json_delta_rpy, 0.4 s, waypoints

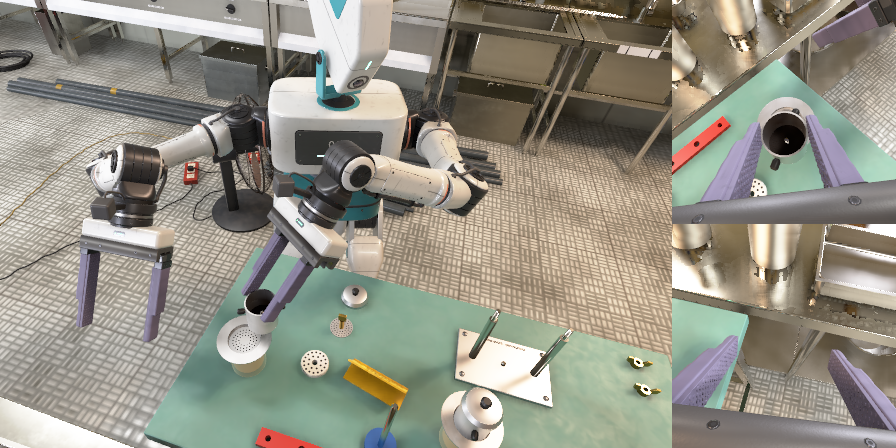R 585 -378 120, 62 -16 -77, -25 -97 0, 104. L 570 -149 159, 36 -53 -77, -82 -57 0, 51. Base. Camera 951 -73 699, -72 7 -69, 5 100 5

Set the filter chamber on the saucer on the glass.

{"right": {"position": {"x": 0.0, "y": -0.2, "z": -0.1}}, "left": {"position": {"x": 19.9, "y": -29.7, "z": -11.9}, "rotation": {"roll": 0.0, "pitch": -0.2, "yaw": 0.1}, "grip": 0.29}}
